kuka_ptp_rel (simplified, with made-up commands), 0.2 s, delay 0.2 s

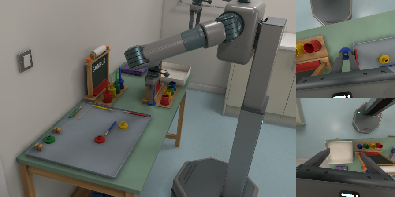R joints 105 75 -91 131 -79 97 -123, 423 -384 1190, 1 0 -100, 0 100 0, 128. L joints 69 40 -106 118 59 -72 92, 452 180 853, 1 0 -100, -13 99 0, 23. Torso joints 850. Base. Camera -208 1606 1671, 38 -80 -46, -89 -46 6

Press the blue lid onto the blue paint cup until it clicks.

R: PTP_REL {A1 -0.07, A2 0.03, A3 -0.04, A4 0.07, A5 -0.09, A6 -0.08, A7 0.03}
L: PTP_REL {A1 0.43, A2 -7.92, A3 0.87, A4 -4.39, A5 2.21, A6 -1.55, A7 1.42}
L: GRIP(0.4)
SET_torso({t1 0.8})
